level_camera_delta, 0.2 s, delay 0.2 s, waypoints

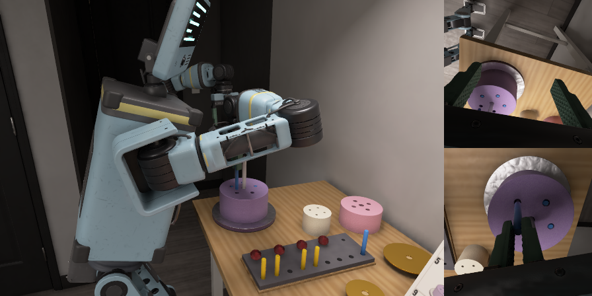R 47 402 977, 0 100 0, -54 0 84, 11. L 16 323 1287, 6 99 -14, 93 0 36, 90. Base. Camera 1478, 0 33 95, 100 1 0

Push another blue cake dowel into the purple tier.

R500519499500500500498 L500500500 B500500500
